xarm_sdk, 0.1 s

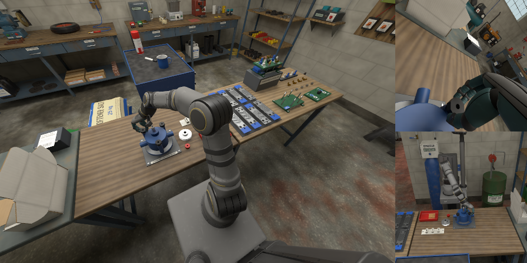R 526 186 131, -1 -1 -100, 54 84 -2, 23, tips 12 19 104, 20 54 105, 5 55 105. Base. Camera 8 125 660, 56 -28 -78, -45 -89 0
arm.set_servo_cartesian([526.3, 185.9, 131.4, -179.0, -0.3, 147.2])
arm.set_gripper_position(238)
arm.move_thumb(12.0, 19.4, 104.1)
arm.move_index(20.0, 54.4, 105.1)
arm.move_middle(4.5, 54.8, 104.8)
base.move(0.0, 0.0, 0.0)

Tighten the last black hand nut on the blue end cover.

arm.set_servo_cartesian([526.2, 184.9, 131.3, -179.6, 0.1, 115.0])
arm.set_gripper_position(84)
arm.move_thumb(14.2, 35.2, 100.2)
arm.move_index(18.8, 47.1, 102.7)
arm.move_middle(4.4, 46.8, 102.0)
base.move(-0.1, -0.1, 0.0)
